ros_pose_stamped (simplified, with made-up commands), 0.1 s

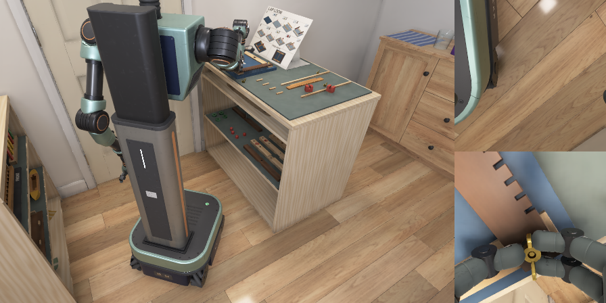R 660 -163 842, 0 0 -100, -97 -25 0, 5, tips 0 -13 130, 12 9 130, -12 10 131. L 80 286 368, 0 6 -100, 3 100 6, 126, tips 0 75 145, 12 -74 147, -12 -74 147. Base. Camera -848 -499 1480, 75 20 -62, 26 -97 0
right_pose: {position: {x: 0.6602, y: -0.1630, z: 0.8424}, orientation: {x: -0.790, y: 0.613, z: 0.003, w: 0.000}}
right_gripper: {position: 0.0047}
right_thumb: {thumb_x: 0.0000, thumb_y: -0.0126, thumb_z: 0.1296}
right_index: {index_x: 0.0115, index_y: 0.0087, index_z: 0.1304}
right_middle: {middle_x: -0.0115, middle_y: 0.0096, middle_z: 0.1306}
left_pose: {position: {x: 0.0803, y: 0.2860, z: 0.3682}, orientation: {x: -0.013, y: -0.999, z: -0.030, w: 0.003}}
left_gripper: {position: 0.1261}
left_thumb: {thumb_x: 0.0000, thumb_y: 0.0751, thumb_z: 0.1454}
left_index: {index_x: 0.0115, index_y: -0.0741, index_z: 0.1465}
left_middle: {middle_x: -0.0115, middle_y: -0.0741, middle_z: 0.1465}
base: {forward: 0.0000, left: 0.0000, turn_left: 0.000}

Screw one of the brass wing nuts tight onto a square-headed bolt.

right_pose: {position: {x: 0.6603, y: -0.1629, z: 0.8429}, orientation: {x: -0.794, y: 0.608, z: 0.001, w: -0.001}}
right_gripper: {position: 0.0000}
right_thumb: {thumb_x: 0.0000, thumb_y: -0.0096, thumb_z: 0.1280}
right_index: {index_x: 0.0115, index_y: 0.0064, index_z: 0.1291}
right_middle: {middle_x: -0.0115, middle_y: 0.0064, middle_z: 0.1290}
left_pose: {position: {x: 0.0803, y: 0.2859, z: 0.3683}, orientation: {x: -0.013, y: -0.999, z: -0.031, w: 0.003}}
base: {forward: 0.0000, left: -0.0001, turn_left: 0.000}
